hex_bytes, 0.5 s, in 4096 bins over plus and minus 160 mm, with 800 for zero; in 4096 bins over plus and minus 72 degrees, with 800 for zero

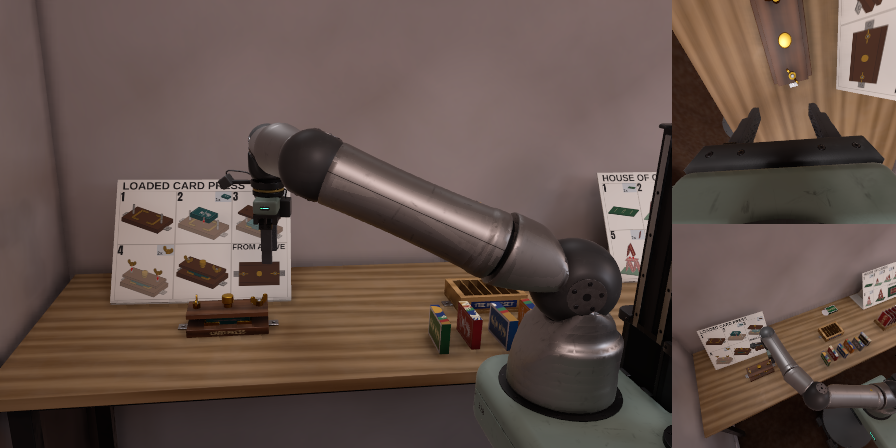R -131 398 1135, 0 100 0, 2 0 100, 70. Base. Camera 1334, 0 28 96, 100 -1 0

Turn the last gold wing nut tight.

done
